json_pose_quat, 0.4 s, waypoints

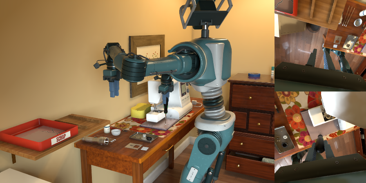R 315 -180 952, 12 -24 -96, -11 -97 23, 25. L 358 328 1095, 1 0 -100, 1 -100 1, 24. Base. Camera -365 1397 1382, 48 -85 -21, -87 -49 -2
{"right": {"position": [0.315, -0.180, 0.952], "rotation": [0.118, 0.990, -0.046, 0.066], "gripper": 0.025}, "left": {"position": [0.358, 0.328, 1.095], "rotation": [0.003, 1.000, 0.003, 0.003], "gripper": 0.024}, "base": [0.000, 0.000, 0.000]}

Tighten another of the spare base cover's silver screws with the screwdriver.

{"right": {"position": [0.314, -0.182, 0.950], "rotation": [0.076, 0.872, -0.472, 0.111], "gripper": 0.000}, "left": {"position": [0.358, 0.327, 1.095], "gripper": 0.025}}
